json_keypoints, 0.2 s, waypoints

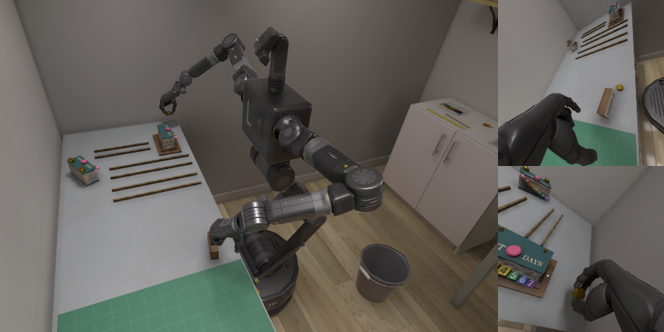R 302 -628 926, 0 0 -100, 98 -22 0, 17, tips 15 30 124, 24 60 125, 6 63 125, -10 43 56, -22 42 51. L 327 377 968, 0 0 -100, -64 77 0, 52, tips 15 -1 124, 15 -93 125, 6 -44 74, -9 -40 66, -21 -39 60. Base. Camera 566 1019 1811, -34 -72 -61, -92 39 6
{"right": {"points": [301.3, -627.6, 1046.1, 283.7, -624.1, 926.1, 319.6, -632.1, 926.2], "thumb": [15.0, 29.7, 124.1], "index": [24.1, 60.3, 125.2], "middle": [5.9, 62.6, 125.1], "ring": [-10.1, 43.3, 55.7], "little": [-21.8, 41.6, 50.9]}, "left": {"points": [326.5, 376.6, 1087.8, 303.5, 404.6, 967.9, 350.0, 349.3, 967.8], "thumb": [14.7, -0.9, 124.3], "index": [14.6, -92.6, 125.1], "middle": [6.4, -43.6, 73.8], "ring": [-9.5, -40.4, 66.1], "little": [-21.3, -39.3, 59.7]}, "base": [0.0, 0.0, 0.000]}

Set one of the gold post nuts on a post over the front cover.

{"right": {"points": [308.7, -619.1, 1059.4, 296.8, -618.2, 939.5, 319.0, -618.7, 939.4], "thumb": [16.4, 41.8, 121.2], "index": [23.0, 54.9, 123.6], "middle": [5.8, 55.6, 122.1], "ring": [-10.2, 43.0, 55.6], "little": [-21.4, 41.6, 50.9]}, "left": {"points": [326.2, 376.4, 1087.7, 303.1, 404.4, 967.7, 349.7, 349.0, 967.7], "thumb": [15.0, -0.4, 124.4], "middle": [6.4, -43.6, 73.9], "ring": [-9.5, -40.4, 66.2], "little": [-21.1, -39.3, 59.8]}}
